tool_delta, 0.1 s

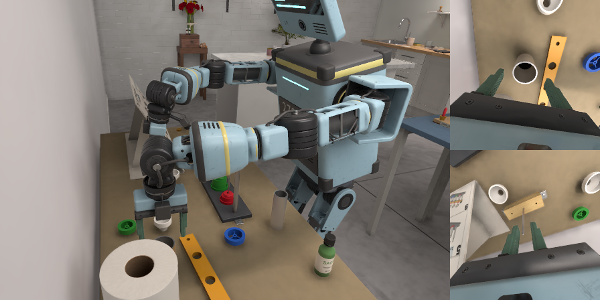R -212 474 899, -14 99 -3, 17 0 -99, 24. L -126 507 558, 0 100 0, 95 0 30, 84. Base. Camera 1513, 2 45 89, 100 -4 0

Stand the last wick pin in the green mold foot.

R500500500500500500476 L500500500 B500500500
